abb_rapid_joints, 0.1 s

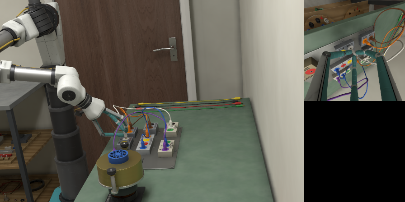R joints 107 123 -131 128 89 -40 -40, 346 -463 62, 54 36 -76, 59 48 65, 11, tips 0 -15 199, 10 6 198, -8 4 198. Torso joints 459. Base. Camera 516 -1955 664, -3 95 -31, 99 0 -11
MoveAbsJ [107.1,123.3,-130.7,127.8,89.1,-39.7,-40.3], vmax, fine, tool0;
g_MoveTo 10.5;
Set_thumb [0.0,-15.1,199.4];
Set_index [9.6,5.5,198.4];
Set_middle [-7.6,4.3,197.8];
Set_torso [458.9];
Set_base [0.0,0.0,0.0];

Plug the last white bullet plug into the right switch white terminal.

MoveAbsJ [107.7,123.5,-131.4,127.4,88.9,-39.7,-40.7], vmax, fine, tool0;
g_MoveTo 0.0;
Set_index [1.8,4.4,196.0];
Set_middle [0.5,3.2,195.3];
Set_base [-0.2,0.0,0.0];
